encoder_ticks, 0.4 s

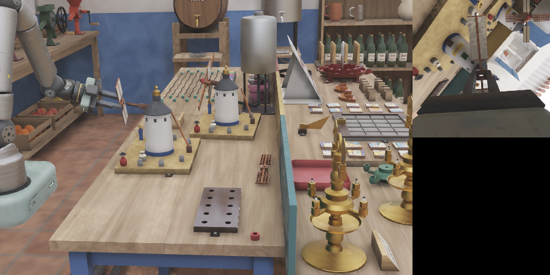R joints -74 12 5 140 -103 64 19, 311 357 199, 93 21 -30, 7 71 70, 23. Torso joints 451. Base. Camera 795 -1416 647, -10 95 -31, 99 10 -3
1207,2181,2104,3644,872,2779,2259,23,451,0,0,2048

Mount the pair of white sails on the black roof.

1213,2184,2100,3643,862,2775,2263,0,451,0,0,2048
